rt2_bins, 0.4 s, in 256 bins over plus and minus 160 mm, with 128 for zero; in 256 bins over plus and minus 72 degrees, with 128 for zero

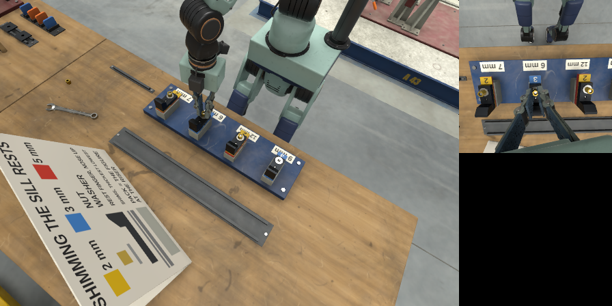R 395 -77 102, 1 0 -100, -24 97 0, 12. Base. Camera 752 194 689, -43 -20 -88, -55 83 8

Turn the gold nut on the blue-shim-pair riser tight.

0 128 128 128 128 128 124 214 128 128 128
